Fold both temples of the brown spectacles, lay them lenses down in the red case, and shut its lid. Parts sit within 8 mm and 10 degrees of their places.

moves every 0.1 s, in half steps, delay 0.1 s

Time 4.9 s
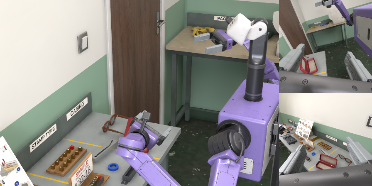C526 R562668718407507464463482591094e662732746 L511701607542507591581543459094e549734513

hold
B503500506
B511500521
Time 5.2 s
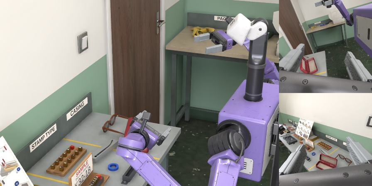C526 R562668718407507463463482591094e662732746 L511701607542507591581543459094e549734513

B521501540
L494502499 B529501555
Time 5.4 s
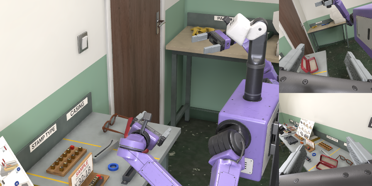C526 R558668718408507460460481590094e659732748 L510700605539507592582543462094e550734513

R488502500 B531502558
B528501551
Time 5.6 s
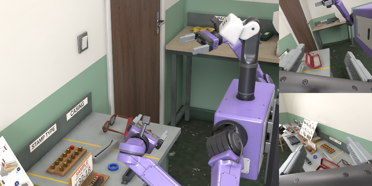C526 R544668716412507453453482586094e644732754 L506700599531507595585543469094e553734511

B519501536
B508500515
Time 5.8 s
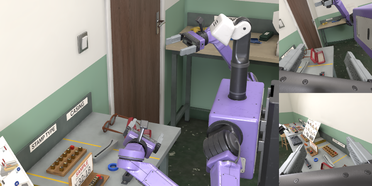C526 R531669713416507447446482583094e628732759 L502701594524507597587543475094e557734509

R510498502 L506498502
hold
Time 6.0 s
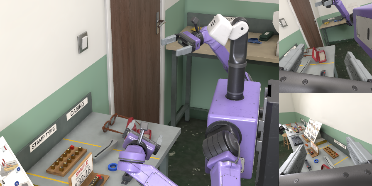C526 R529669712417507445445482582094e622732760 L502701592523507597587543477094e559734509

hold
hold
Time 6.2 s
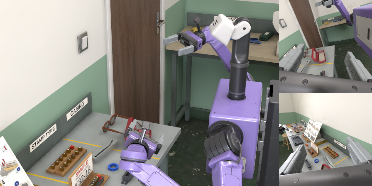C526 R531668712416507446445482582094e623732760 L503700593523507597587543476094e559734509

hold
hold
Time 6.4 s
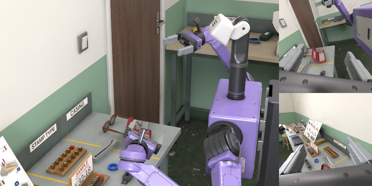C526 R530668712416507446445482582094e623732760 L502701593523507597587543476094e558734509

hold
hold
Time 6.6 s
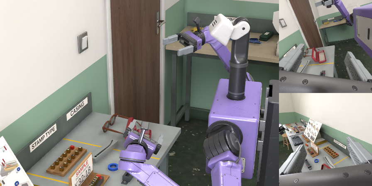C526 R531668712416507446445482582094e623732760 L503701593523507597587543476094e558734509

hold
R500498500 L500498500
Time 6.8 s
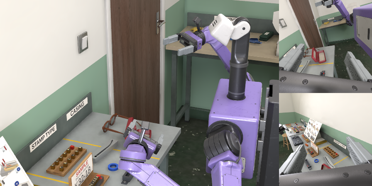C526 R531668712416507446445482582094e623732760 L503701593523507597587543476094e558734509

R500488500e500488500 L500488500e500488500
R500472500e500472500 L500472500e500472500
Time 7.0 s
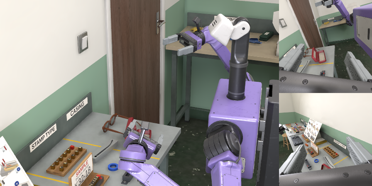C526 R531668712416507446445482582094e623732760 L503700593523507597587543476094e558734509

R500452500e500452502 L500452500e498454500
R500436500e496438504 L500436500e496444500
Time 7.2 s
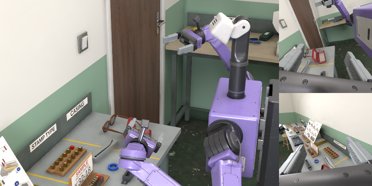C526 R530666712416507446445482582094e623731760 L503698593523507597587543476094e558733509

R500430500e496430504 L500430500e496438500
R500430500e498432504 L500430500e496436500
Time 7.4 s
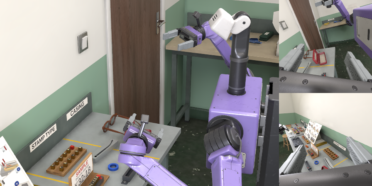C526 R530661712416507446445482582094e623726760 L503693593523507597587543476094e558729509

R500438500e500438500 L500438500e500438500
R500450500e504450496 L500450500e506442500
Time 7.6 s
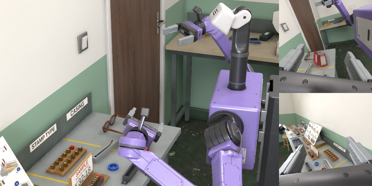C526 R530656712416507446445482582094e623721760 L503688593523507597587543476094e558724509

Re504468494 Le506460500
hold
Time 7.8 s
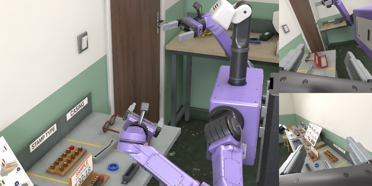C526 R530651712416507446445482582094e623715760 L503684593523507597587543476094e558718509

hold
hold
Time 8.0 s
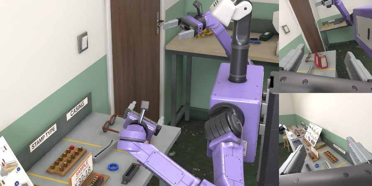C526 R531651712416507446445482582094e623715760 L503683593523507597587543476094e558717509

hold
hold
R500500502
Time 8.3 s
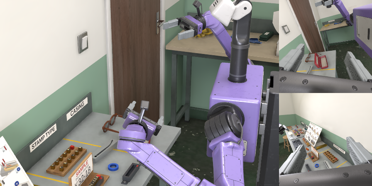C526 R530651712416507446445482582094e623715760 L503683593523507597587543476094e558717509

R488506508494506494500e508494500 L498500508498500504500
R475514519487512486500e516482499 L497502518496500506500
R449528536475524475500e518472501 L493504534492500512500
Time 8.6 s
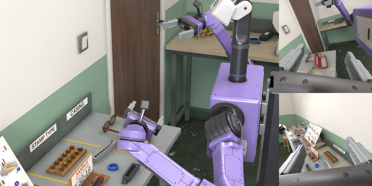C526 R530651713416507446446482582094e623715760 L503683593523507597587543476094e558717509

R428542551465534463500 L490506548489500518488
R414558559454544456500 L486508561487498524500
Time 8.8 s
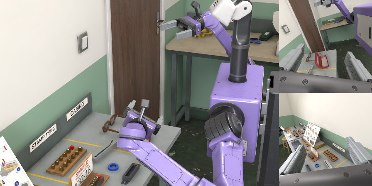C526 R526653715413510451450492586094e625711760 L502683596523510597586546475094e556714508

R408570561448550450500 L482510567485498527478
R410582557446554446500 L481512571485498529500
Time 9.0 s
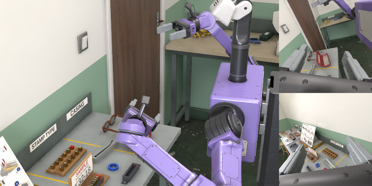C526 R521656719411513457457503590094e625710760 L501684599522514597583549474082e554713508

R416592551444554446500 L483512571483498529489
R424600543444554444500 L483510573483498531500
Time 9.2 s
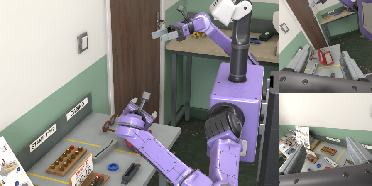C526 R514662723408521467471521593094e625706761 L500685604521519596580553472070e551709507

R429606539444556444500 L481510573483498531488
R433608532446556444500 L481510573483498531500
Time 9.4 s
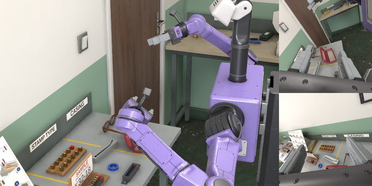C526 R508669727408530475488538592094e623702763 L499686610519525595576558470059e547705507

R435610530446556444500 L481510573483498529489
R437612528446556444500 L481510571483498529500
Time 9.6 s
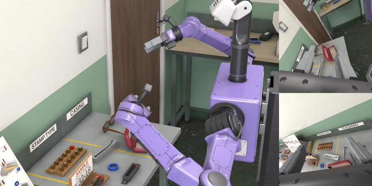C526 R503677729410540483507551586094e620698764 L497686615516530594571563467047e543699508

R441612526446556444492 L481510571485498529488
R443612524446554444500 L481510571485498529500
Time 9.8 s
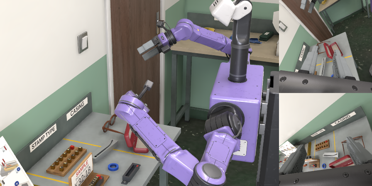C526 R498685732415551489526560575094e616693766 L496687621514536592566566465036e539693508

R445612520446554444487 L481508573485498531488
R445612518444554446500 L481508573483498531500
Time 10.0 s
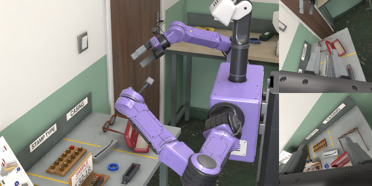C526 R494694733422562493545565561086e610688767 L494688626510540591561570462024e536687510

R445612518446554446487 L481508573483498531488
R445610518446554446500 L479510571483498529500
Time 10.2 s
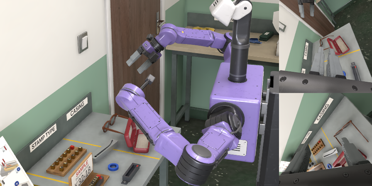C526 R489702735431572493562565544073e604683767 L493688632507545589556572459012e532680513

R447608516446554444487 L479508571485498529500
R446606514446554446500 L479508571485498529500
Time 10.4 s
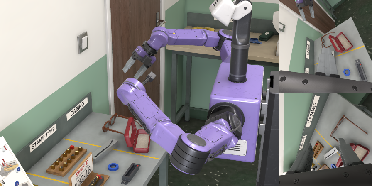C526 R485711736440580491576560525060e597680767 L491689637503549587550575456000e529674516

R446606512446552446487 L479508571485498531500
R448606510450548452500 L481506573483498531500
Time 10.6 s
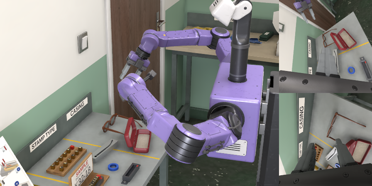C526 R481719737451586487587550506047e589677766 L490690642499553585545576453000e526668520

R450604508456542458490 L481506573483498531500
R456604504467534467500 L481506573483498529500
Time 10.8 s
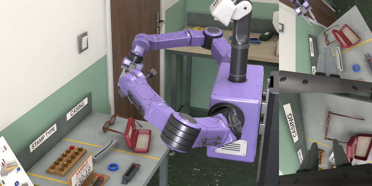C526 R477727738462590480592537488034e581676764 L488691648494556582539577450000e523662525

R460602501473526475500 L481506571485498529500
R464600499479520481500 L480506567485498529500
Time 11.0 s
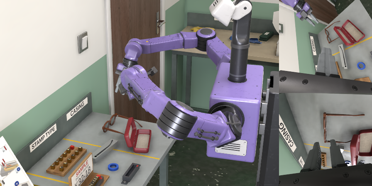C526 R473735739469591474594525475024e574678762 L487691653489560580533578446000e521656531

R466594499483516485500 L480506563485498527500
R472578501488512488500 L484504553489498522500
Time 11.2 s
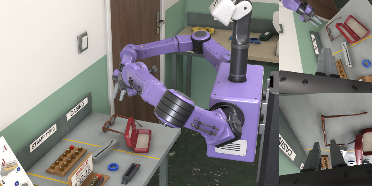C526 R470743739473591470593518468024e568680761 L485692659485562577528578443000e520650537

R480558501492510490500 L487502540491500516500
R488536500 L493500524
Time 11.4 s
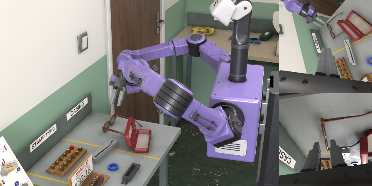C526 R468750739475591468593513464024e564683759 L484692663480564574523577440000e520645543

L498500512498500506500
hold
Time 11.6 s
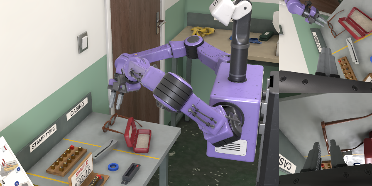C526 R467753739476591466592510462024e562685758 L483692666478564573520576439000e520643546

L500500500
hold
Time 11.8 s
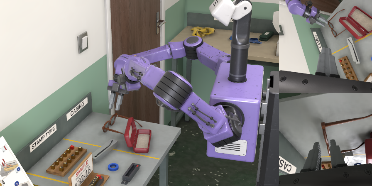C526 R466754739477591466592510462024e561685758 L483692666477564573520577439000e520643547

hold
R498514494
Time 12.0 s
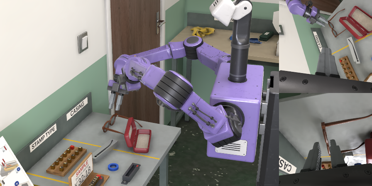C526 R466754739476591467592510462024e561685758 L483692666477564573519577439000e520642547

R496526488
R493538484
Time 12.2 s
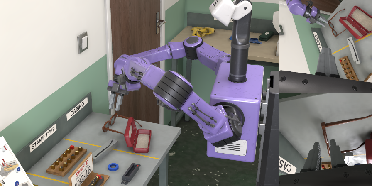C526 R466755739476591467592510462024e561685758 L483692666477564573519577439000e520643547

R491540484
R494532488
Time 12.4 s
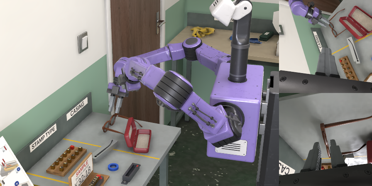C526 R466758737477591467592510462024e560686757 L483692666477564573519577439000e520643547

R496522492
hold
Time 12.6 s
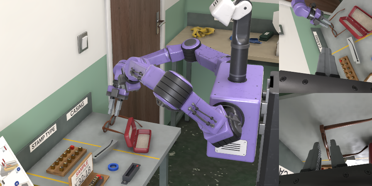C526 R465761736477591467592509462024e559688757 L483692666477564573519577439000e520643547

hold
hold
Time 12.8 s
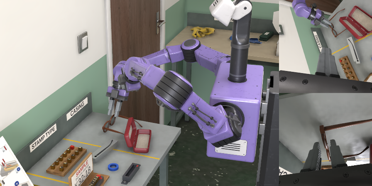C526 R465761736476591467592510462024e559688756 L483692666477564573519577439000e520643547

R500500500500500500482
hold
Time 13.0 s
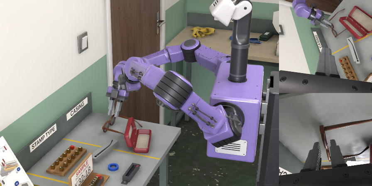C526 R465761736476591467592510462024e559688756 L483692666477564573519577439000e520643547

hold
hold
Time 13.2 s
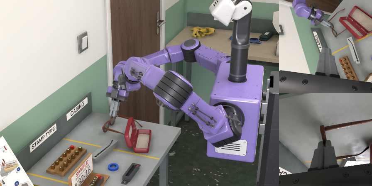C526 R465761736476591467592510462005e559688756 L483692666477564573519577439000e520643547

hold
R498498500
R492496500
R480496501
R468494503
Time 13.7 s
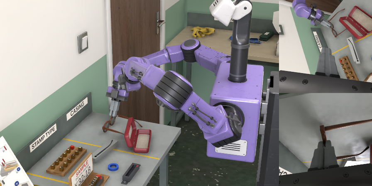C526 R465761736476591467592510462005e558688756 L483692666477564573519577439000e520643547

R454494504
R444492506500502500500
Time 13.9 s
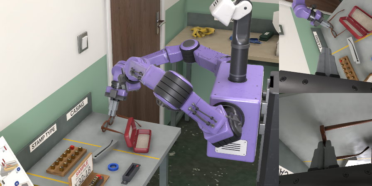C526 R463761736477591467592510462005e557688755 L483692666477564573519577439000e520643547

R444482502498506498500
R452470500494510494500
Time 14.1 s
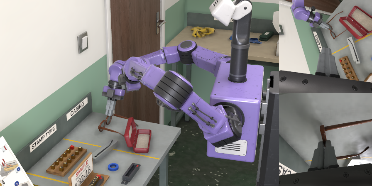C526 R459760737477591466592509462005e553689752 L483692666477564573519577439000e520643547

R466450491488518490500
R475432485481524485500
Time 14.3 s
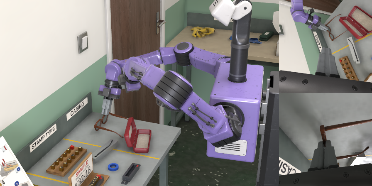C526 R455759737477591466591508460005e549690749 L482692666477564573519577439000e520643547

R483418477477530481500
R489414470475534477500
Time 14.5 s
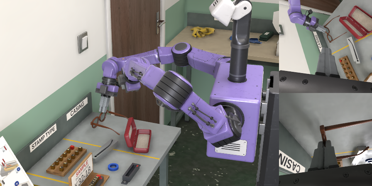C526 R453755736478591464589503455005e547689747 L482692666477564573519577439000e520643547

R488420454473536477500
R486432440473536475500
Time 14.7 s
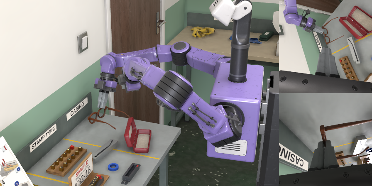C526 R452748734480589460585495447005e545687745 L483692666477564573519577439000e520643547

R483446421473536475500 L494508502
R481456409473536475500 L486516507
